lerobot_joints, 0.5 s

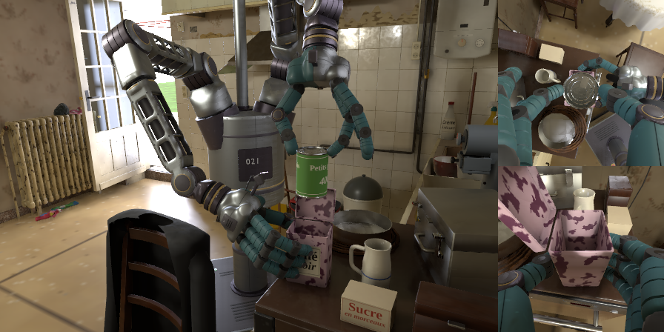R joints 29 63 13 96 89 34 -78, 832 -72 74, 54 72 -44, 81 -59 1, 79, tips 0 -55 232, 37 53 235, 0 53 235, -37 53 235. L joints -47 49 -47 90 36 39 46, 830 -42 339, 34 -21 -92, -53 -85 0, 67, tips 0 49 231, 37 -124 232, 0 -46 234, -37 -124 232. Torso joints 207. Camera 1630 -404 539, -93 24 -27, 26 97 -3
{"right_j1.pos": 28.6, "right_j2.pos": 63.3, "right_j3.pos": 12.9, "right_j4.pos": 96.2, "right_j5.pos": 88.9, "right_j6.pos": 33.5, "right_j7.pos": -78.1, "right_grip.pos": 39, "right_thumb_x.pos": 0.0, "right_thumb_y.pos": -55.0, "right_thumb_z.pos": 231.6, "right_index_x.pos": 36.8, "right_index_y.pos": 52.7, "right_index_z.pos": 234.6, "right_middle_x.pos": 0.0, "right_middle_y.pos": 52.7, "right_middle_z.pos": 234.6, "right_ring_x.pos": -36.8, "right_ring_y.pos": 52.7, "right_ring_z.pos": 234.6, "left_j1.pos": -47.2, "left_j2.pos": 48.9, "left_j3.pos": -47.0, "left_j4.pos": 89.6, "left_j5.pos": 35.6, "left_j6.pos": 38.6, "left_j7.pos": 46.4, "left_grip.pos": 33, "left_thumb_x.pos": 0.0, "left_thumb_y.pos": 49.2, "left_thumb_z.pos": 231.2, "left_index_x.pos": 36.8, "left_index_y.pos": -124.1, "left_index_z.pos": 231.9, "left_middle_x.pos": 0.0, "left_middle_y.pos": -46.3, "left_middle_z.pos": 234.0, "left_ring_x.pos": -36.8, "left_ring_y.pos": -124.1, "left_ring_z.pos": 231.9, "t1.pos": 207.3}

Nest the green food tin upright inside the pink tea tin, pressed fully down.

{"right_j1.pos": 28.6, "right_j2.pos": 63.2, "right_j3.pos": 12.9, "right_j4.pos": 96.3, "right_j5.pos": 88.9, "right_j6.pos": 33.6, "right_j7.pos": -78.1, "right_grip.pos": 32, "right_thumb_x.pos": 0.0, "right_thumb_y.pos": -36.7, "right_thumb_z.pos": 228.5, "right_index_x.pos": 36.9, "right_index_y.pos": 42.7, "right_index_z.pos": 233.3, "right_middle_x.pos": 0.0, "right_middle_y.pos": 42.7, "right_middle_z.pos": 233.3, "right_ring_x.pos": -36.9, "right_ring_y.pos": 42.6, "right_ring_z.pos": 233.3, "left_j1.pos": -41.7, "left_j2.pos": 52.0, "left_j3.pos": -40.9, "left_j4.pos": 89.8, "left_j5.pos": 37.8, "left_j6.pos": 33.0, "left_j7.pos": 40.3, "left_grip.pos": 26, "left_thumb_x.pos": 0.0, "left_thumb_y.pos": 31.4, "left_thumb_z.pos": 227.5, "left_index_x.pos": 36.9, "left_index_y.pos": -124.2, "left_index_z.pos": 231.8, "left_middle_x.pos": 0.0, "left_middle_y.pos": -19.9, "left_middle_z.pos": 227.6, "left_ring_x.pos": -36.9, "left_ring_y.pos": -124.2, "left_ring_z.pos": 231.9, "t1.pos": 207.4}
